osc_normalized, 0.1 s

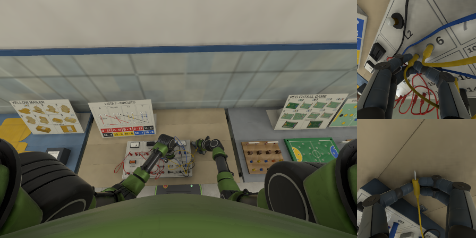R 381 -141 -1, 3 15 -99, -59 -79 -14, 9, tips 0 -14 129, 12 12 128, -12 12 129. L 326 103 59, 15 36 -92, -68 -64 -36, 0, tips 0 1 139, 12 -16 148, -12 0 141. Base. Head 0 62. Camera 92 0 1024, 47 0 -88, 0 -100 0

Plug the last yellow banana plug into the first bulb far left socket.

[-0.005, 0.001, 0.040, 0.000, 0.000, 0.000, 1.00, 0.000, 0.007, -0.004, 0.000, 0.000, 0.000, 0.000, 0.000, 0.000, 0.000, 0.000, 0.000, 0.000, 0.000, 0.000, 1.00, 0.000, 0.000, 0.000, 0.000, 0.000, 0.000, 0.000, 0.000, 0.000, 0.000, 0.000, 0.000, 0.000, 0.000]
